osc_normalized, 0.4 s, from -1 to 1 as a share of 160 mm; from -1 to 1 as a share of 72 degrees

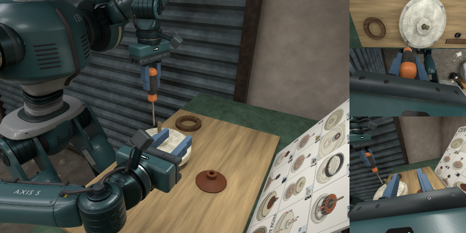R 541 -91 1022, -1 100 0, 100 1 0, 44. L 349 97 1037, 0 0 -100, -22 -98 0, 29. Base. Camera 759 -464 1318, -44 75 -49, 86 51 0

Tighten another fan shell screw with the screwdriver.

[0.000, 0.000, 0.000, 0.000, 0.000, 0.000, 0.20, 0.007, 0.007, -0.001, 0.005, -0.002, -0.681, 1.00, 0.000, 0.000, 0.000]
